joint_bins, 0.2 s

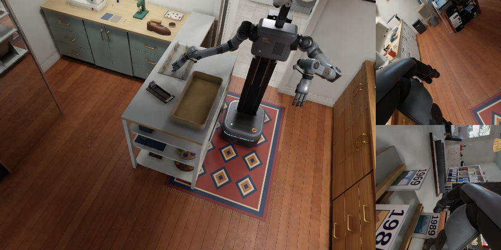R joints -31 13 44 104 31 -31 -53, 219 -736 61, 1 -71 -71, 99 -10 12, 30, tips 17 13 124, 26 76 125, 6 44 73, -13 40 65. L joints 45 60 -23 124 54 -96 52, 570 207 380, 0 0 -100, -100 0 0, 96, tips 17 13 122, 29 -106 123, 6 -107 125, -18 -107 121. Torso joints 734. Base. Camera 1910 -186 1583, -59 -13 -79, -29 96 6

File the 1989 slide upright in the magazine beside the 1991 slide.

126 132 131 134 129 120 133 41 128 129 128 128 128 128 128 128 127 128 128 127 128 128 128 128 128 128 128 255 128 128 128 128 128 128 128 128 128 128 128 128 128 128 128 128
